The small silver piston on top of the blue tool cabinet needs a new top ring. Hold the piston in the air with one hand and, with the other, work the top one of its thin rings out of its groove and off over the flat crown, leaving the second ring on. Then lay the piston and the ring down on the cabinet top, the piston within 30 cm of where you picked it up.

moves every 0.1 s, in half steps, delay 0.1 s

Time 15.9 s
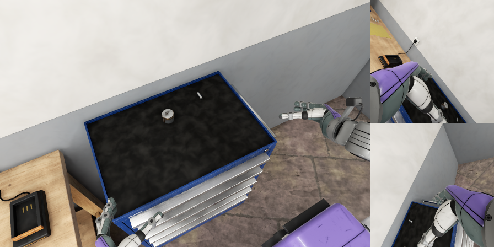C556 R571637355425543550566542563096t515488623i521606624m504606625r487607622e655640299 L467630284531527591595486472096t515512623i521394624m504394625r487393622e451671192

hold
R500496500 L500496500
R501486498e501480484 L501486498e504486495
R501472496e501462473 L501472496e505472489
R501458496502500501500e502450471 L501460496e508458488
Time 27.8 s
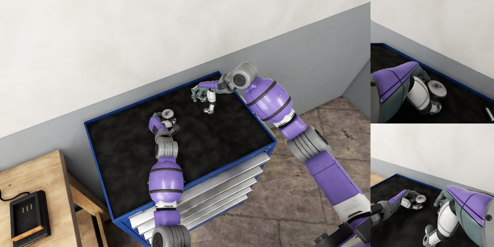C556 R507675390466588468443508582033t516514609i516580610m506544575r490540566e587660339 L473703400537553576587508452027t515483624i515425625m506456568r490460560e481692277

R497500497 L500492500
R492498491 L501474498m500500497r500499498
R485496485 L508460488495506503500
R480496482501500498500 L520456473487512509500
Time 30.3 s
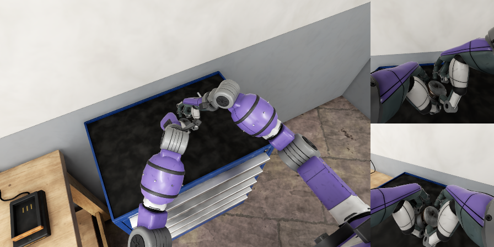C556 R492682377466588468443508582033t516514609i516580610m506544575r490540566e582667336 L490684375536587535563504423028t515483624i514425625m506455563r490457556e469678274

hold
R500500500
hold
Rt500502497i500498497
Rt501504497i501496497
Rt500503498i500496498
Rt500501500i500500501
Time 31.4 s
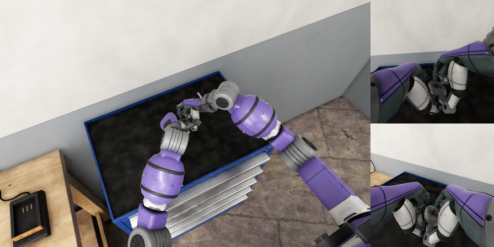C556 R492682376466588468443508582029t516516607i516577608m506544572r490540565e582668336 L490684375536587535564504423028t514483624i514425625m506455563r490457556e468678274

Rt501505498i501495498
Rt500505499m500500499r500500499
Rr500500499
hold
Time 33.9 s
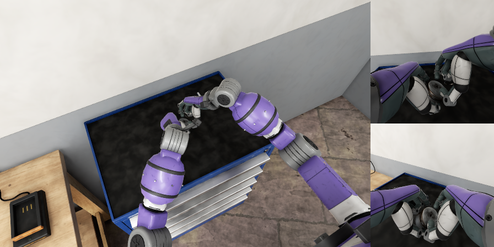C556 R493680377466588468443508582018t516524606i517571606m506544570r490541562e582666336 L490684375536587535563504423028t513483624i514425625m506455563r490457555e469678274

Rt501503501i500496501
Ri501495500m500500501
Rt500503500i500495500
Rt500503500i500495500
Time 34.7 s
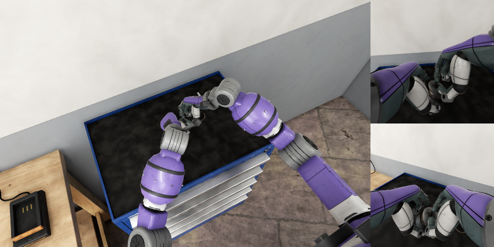C556 R493680377466588468443508582006t517530607i518560608m506543574r490540566e582666336 L490684375536587535563504423028t513483624i514425625m506455563r490457555e468678274

Rt501504500i501495500
Rt501504500i501495500
Rt500503499i501495499
Rt499500500i499504500
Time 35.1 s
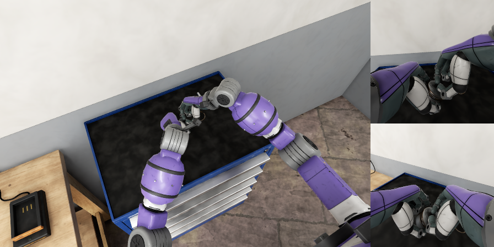C556 R493680377466588468443508582000t518535607i519553608m506543574r490540566e582666336 L490684375536587535563504423028t514483624i514425625m506455563r490457555e468678274

R503490503t499493501i498512500
R508480509t500488501i498517500
R517478521504500495500t499484501i498518500
R522488531509500490500t498484502i497516502 L500500500
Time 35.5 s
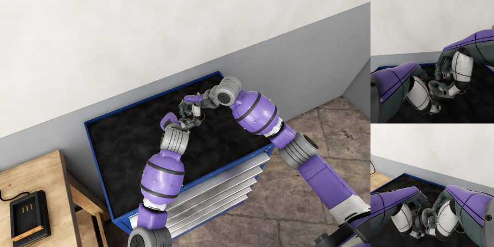C556 R493678378466588468443508582009t517530607i518564608m506543574r490540566e582665336 L490684375536587535563504423028t514483624i514425625m506455563r490457555e469678274

R524502540515498485500i498511502 L491506510505496495500
R523520544518498482500 L481512524513490491500
R522530546518500480500 L473518538518484487500
R522534546518500480500 L467520545521480483500
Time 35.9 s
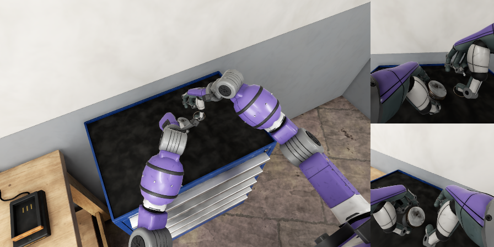C556 R499678386475594476443506582032t515514609i515580610m506543574r490540566e581660337 L488685377538584539566505425028t514483624i514425625m506455563r490457555e469680274

R522536546520498481500 L464520546524480482500
R521542543520498481500 L466522546524480482500
R518550538518500482500 L465522548526478482500
R515558534515500485500 L465524550526478482500
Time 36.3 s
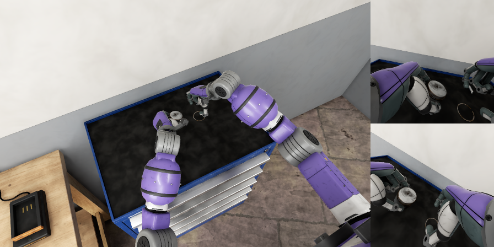C556 R504687397489599489443503582033t515514609i515580610m506543574r490540566e579658336 L481689388541571557577507436028t514483624i514425625m506455563r490457555e473685274

R513558527512500489500 L466528546523480484500
R511550520509500492500 L471532542521482485500
R508540515506500493500 L482534528515486490500
R506532510505500495500 L492536512
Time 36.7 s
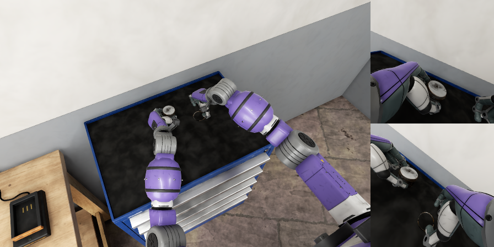C556 R507698403497600497443501582033t515514609i515580610m506543574r490540566e578662335 L474694398539555573586507449028t514483624i514425625m506455563r490457555e479689277

R502518507 L497524503
R501506502502500499500
R500500500 L500500500
hold
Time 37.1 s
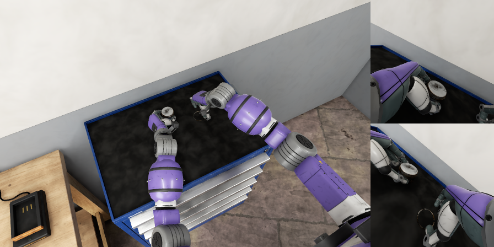C556 R508703405500600500443500582033t515514609i515580610m506543574r490540566e577663335 L473699400538552576587507451028t514483624i514425625m506455563r490457555e481691278

L500502500
R496510499 L500506500
R494522498 L500514500501498498500e498500499
R494526498 L500516500e498500499
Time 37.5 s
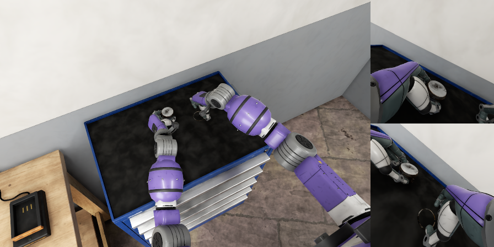C556 R507704404500600500443500582033t515514609i515580610m506543574r490540566e577663335 L473700400538552576587507452028t514483624i514425625m506455563r490457555e481692278

R496524499 L498512501499500498500
R499520498 L500510500
R500514500 L500508500
hold
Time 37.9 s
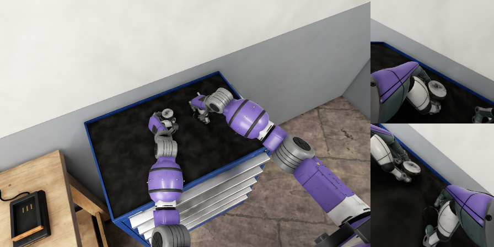C556 R507708404500600500443500582033t515514609i515580610m506543574r490540566e576665334 L473702400539552576588505452028t514483624i514425625m506455563r490457555e481692277

R500506500 Lt503479496i503520496
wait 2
Rt501504498i501495498 Lt501487498i501512498
Rt501505498 Lt500498500i500502500
Lt500501500i500499500
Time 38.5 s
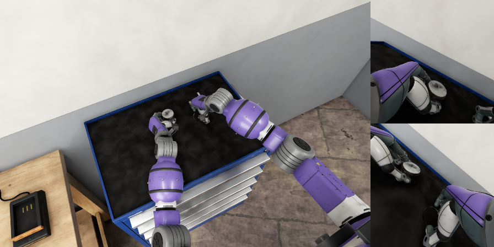C556 R507709404500600500443500582030t515516608i516578609m506543574r490540566e576666334 L473703400539552576588506452028t514484624i515425625m506455563r490457555e481692277

Rt500499500i500501500 Lt500501500i500499500
Rt500502500i500498500m500500498r500501499 L500502500t500502500i500498500
Rt500503500i500497499m500500497r500500497 Lt500502500i500498500
Rt501505499i501496499m500500497 Lt500507500i500493500m500501503r500501503
Rm500500497r500500497 Lt501509500i500490500m500501507r500503506
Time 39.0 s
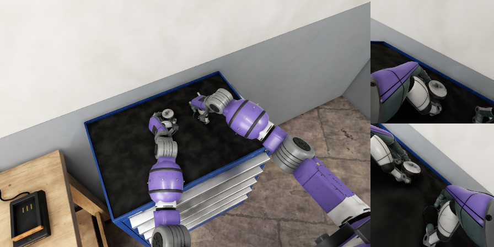C556 R507709404500600500443500582029t515516607i516577608m506544573r490540565e576666334 L473703400539552576588505452032t514486624i515422625m506455563r490457555e481692277

Rm500500497r500500497 Lt501507500m500501509r500502507
Rt500504499m500500497r500500497 Lr500502506
Lm500500504r500501505
Rm500500497r500501498 Lm500500502
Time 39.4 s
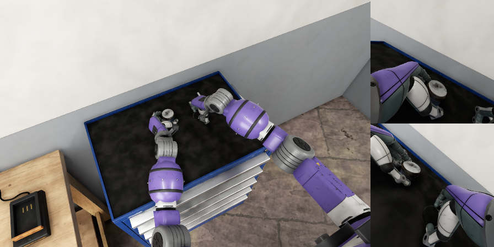C556 R507709404500600500443500582029t516516607i516577608m506544569r490540560e576666334 L473703400539552576588505452045t515495624i515412625m506457572r490460563e481692277

Lm500500502
hold
Rm500501498r500501498 L499496498
L494484490
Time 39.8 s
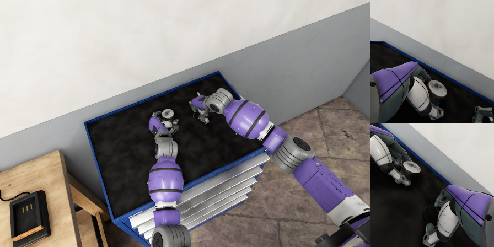C556 R507709404500600500443500582029t516516607i516577608m506544566r490541559e576666334 L473703400539552576588505452045t515495624i515412625m506457574r490460566e481692277

L488474482
L486464475
L483454470
L478440460
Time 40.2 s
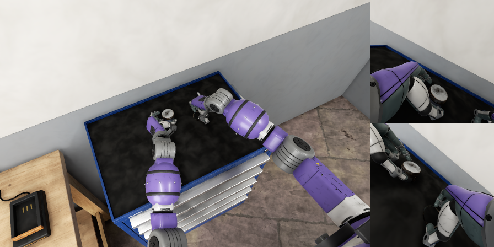C556 R507709404500600500443500582030t516516607i516577608m506545565r490542557e576666334 L471698397538552576588505452045t515495624i515412625m506457574r490460566e478692275

L477434456
L478440460
L483452470
L492474483
